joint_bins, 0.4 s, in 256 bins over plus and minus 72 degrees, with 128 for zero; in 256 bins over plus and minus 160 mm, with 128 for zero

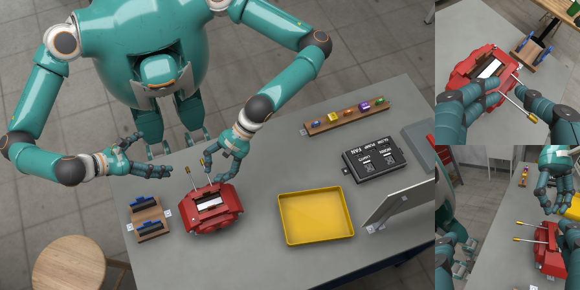R joints 50 52 -20 105 118 -83 36, 397 -98 1081, -19 82 -53, 96 27 8, 126, tips 0 -75 146, 12 74 147, -12 74 147. L joints 69 57 -51 108 -89 58 -80, 485 48 1020, 22 -64 -74, -81 -55 23, 18, tips 0 18 145, 12 -18 146, -12 -17 147. Torso joints 487. Base. Camera 964 -56 2128, -45 11 -89, 33 94 -5

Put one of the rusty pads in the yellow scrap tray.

128 128 128 128 128 128 128 255 128 128 128 128 128 128 128 128 128 125 120 132 112 140 130 68 36 128 128 128 128 128 128 128 128 128 128 128 128 128
